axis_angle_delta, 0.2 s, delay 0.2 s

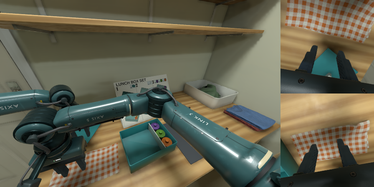R 315 150 129, 0 -1 -100, -8 100 -1, 42. L 448 160 131, 1 0 -100, -8 100 0, 42. Base. Camera 117 -23 500, 84 -22 -49, -26 -97 0

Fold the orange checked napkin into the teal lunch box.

right position: 0.3 0.0 -2.9; rotation: 0.71 -0.22 -0.67 0.8; gripper: 6.4
left position: -0.4 -0.1 -2.9; rotation: -0.10 -0.06 -0.99 0.6; gripper: 6.4
